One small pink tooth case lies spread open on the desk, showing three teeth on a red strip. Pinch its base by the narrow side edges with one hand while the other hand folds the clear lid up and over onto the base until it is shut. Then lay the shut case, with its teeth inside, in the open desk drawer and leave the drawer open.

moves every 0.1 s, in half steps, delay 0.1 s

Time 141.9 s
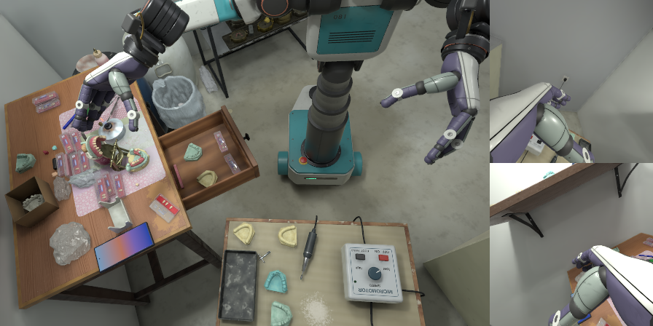C562 R415607329493547412401505511093t515490622i521603619m504605623r487605619l472601598e413632427 L549611320417543464455487588093t515510622i521397619m504395623r487394619l472399598e645633353

hold
Rm500499500
Ri498500500m500485501r500493502l500498501
Ri496500500m500461494r500464501l501481507
Ri495500500m501442477r501442485l504457503
Rm502448466r503438464l509439482
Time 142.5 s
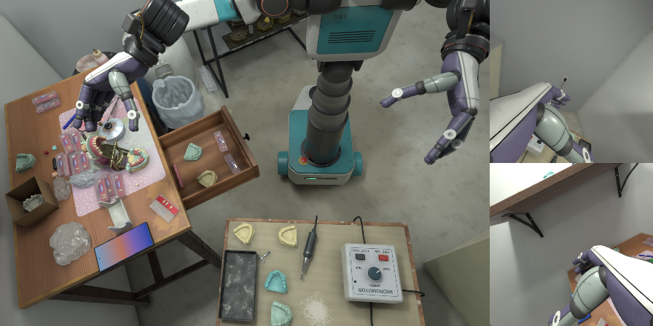C562 R415607329493547412401505511081t515490622i518603619m504568618r487572621l473583605e412632427 L549611320417543464455486588093t515510622i521397619m504395623r487394619l472399598e645633353

Rm502469470r504460461l509451468
Ri499500500m501488483r503483471l507473470
Rm501497493r501497489l503492483
Rm500499497r500499495
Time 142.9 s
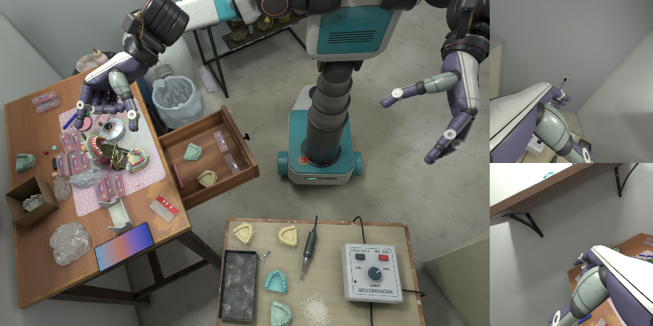C562 R415607329493547412401505511065t515490622i516603619m506537588r491532581l481533574e413632427 L549611320417543464455486588093t515510622i521397619m504395623r487394619l472399598e645633353

Rr500499497 Lm500501500
Rl501500498 Li498500500m500515501r500508502l500502501
Rl501500499 Li496500500m500539494r500536501l501519507
Li495500500m501558477r501558485l504543503
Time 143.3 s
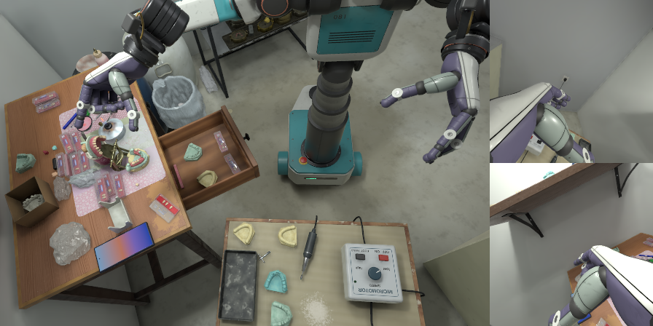C562 R415607329493547412401505511065t515490622i516603619m506537587r491532579l482532571e413632427 L549611320417543464455486588091t515510622i519397619m504411624r487405622l472403601e645633353

Lm502552466r503562465l509561482
Lm502531470r504540462l509549468
Li499500500r503517471l507527470
Lm501503493l503508483
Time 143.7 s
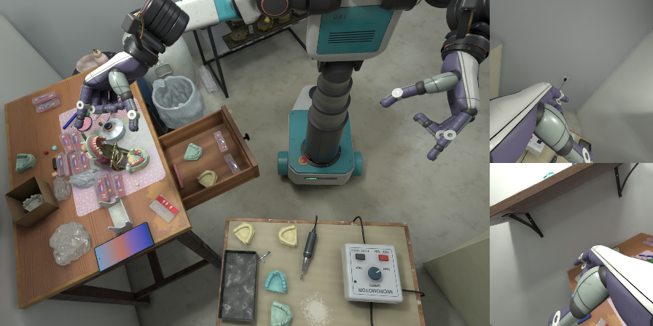C562 R415607329493547412401505511065t515490622i516603619m506537587r491531579l482532571e413632427 L549611320417543464455486588066t515510622i516397619m506462591r490466588l480463582e645633353

hold
R500504500 Lt500499500i500501500r500501497l501501497
R501512502502502499500 Lt500490502i500509503m500501498r500501496l501501497
R501528502504506499500 Lt500498500i500501500m500501500r500501498l501500499
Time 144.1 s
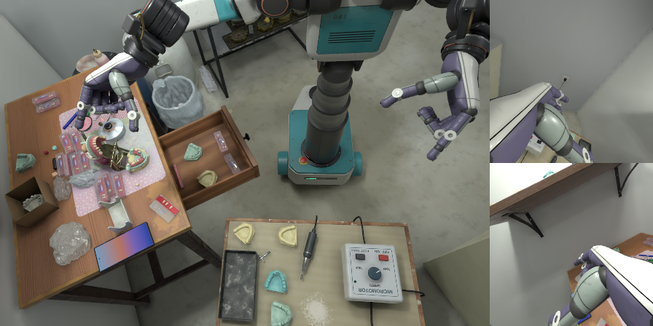C562 R415608329492547412401505511065t515490622i516603619m506537587r491531579l482532571e413633427 L549611320417543464455486588062t515508622i516399619m507463587r491469578l481468571e645633353

R501546502506510498500 L501498502t500497500i500502501
R503566500510512497500 Lt500499499i500502500m500500501
R504584499512516496500 Lt500497499i500504501
R503596500512518496500e498486504 Lt500497500
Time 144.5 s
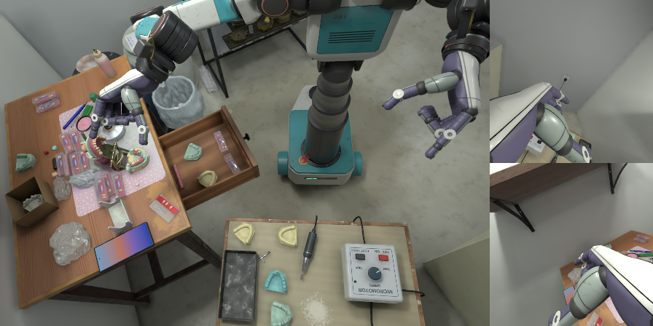C562 R416620329487552416402506519065t515490622i516603619m506537587r491531579l482532571e413634427 L549611320417543464455486588056t515504622i516402620m506464587r491469578l482468570e645633353

R501600502515520496500e494472499 Lt500496500i500499500
R503586500515516496500e494466489 Lt500495500i500502500
R503558500510512497500e493460490 L501500502
R503542500506508498500e494454492 Lt500496500i500502501
